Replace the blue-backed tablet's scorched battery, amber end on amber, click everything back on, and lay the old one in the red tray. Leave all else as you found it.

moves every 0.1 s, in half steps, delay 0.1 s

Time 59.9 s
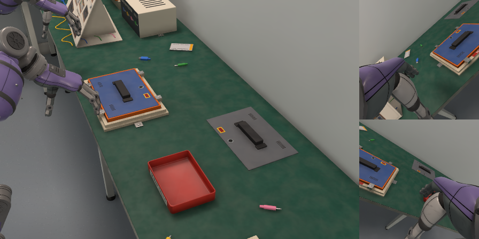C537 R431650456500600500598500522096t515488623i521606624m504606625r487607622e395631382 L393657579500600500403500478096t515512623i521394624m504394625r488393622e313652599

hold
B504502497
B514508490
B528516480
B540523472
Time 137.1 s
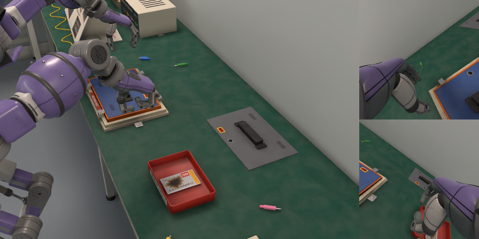C537 R473655461500600501591500541012t518528606i517566608m507543574r490540566e406621391 L448663571503600498407502464055t515489625i521418625m504418626r488417622e374630615

L496492596
L497494576
L498498544
hold
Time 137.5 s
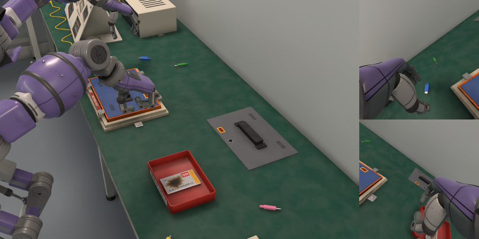C537 R473655461500600501591500541012t518528606i517566608m507543574r490540566e406621391 L447661589503600498407502464055t515489625i521418625m504418626r488417622e362635619

L500500500
hold
hold
hold
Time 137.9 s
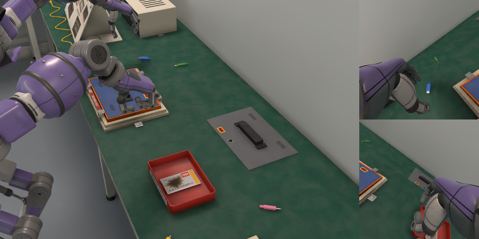C537 R473655461500600500591500541012t518528606i517566608m507543574r490540566e406621391 L447661590503600498407502464055t515489625i521418625m504418626r488417622e361636619

hold
hold
hold
hold
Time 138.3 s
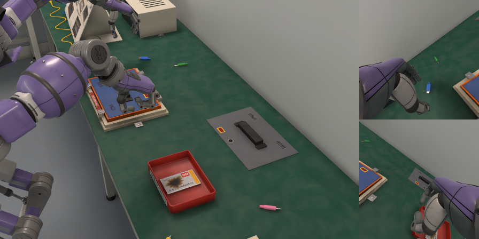C537 R473655461500600500591500541012t518528606i517566608m507543574r490540566e406621391 L447661590503600498407502463055t515489625i521418625m504418626r488417622e361636619

hold
hold
hold
hold
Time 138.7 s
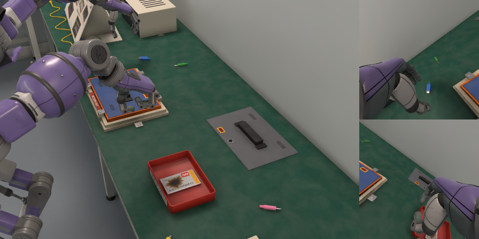C537 R473655461500600500591500541012t518528606i517566608m507543574r490540566e406621391 L447661590503600498407502463055t515489625i521418625m504418626r488417622e361636619

done
